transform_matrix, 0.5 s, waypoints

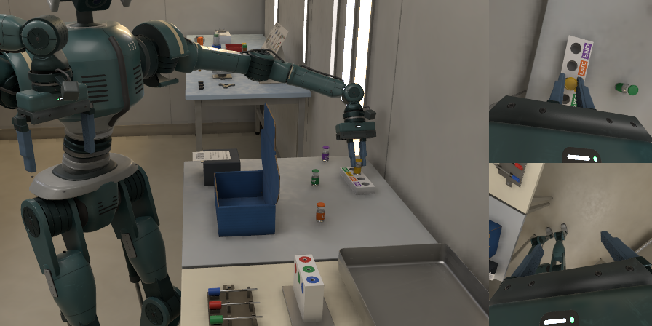R 361 -316 1178, 0 0 -100, 0 -100 0, 110. L 484 597 913, 32 -29 -90, -68 -74 0, 21. Base. Camera 1187 -825 1521, -58 73 -37, 78 63 0
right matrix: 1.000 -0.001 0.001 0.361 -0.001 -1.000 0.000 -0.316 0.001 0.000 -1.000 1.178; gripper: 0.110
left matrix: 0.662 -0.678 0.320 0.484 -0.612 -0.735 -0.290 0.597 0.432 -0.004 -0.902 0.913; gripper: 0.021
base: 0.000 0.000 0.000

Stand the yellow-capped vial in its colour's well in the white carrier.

right matrix: 1.000 -0.001 0.000 0.361 -0.001 -1.000 0.000 -0.317 0.000 0.000 -1.000 1.178
left matrix: 0.635 -0.677 0.372 0.481 -0.586 -0.736 -0.339 0.600 0.503 -0.003 -0.864 0.904; gripper: 0.014
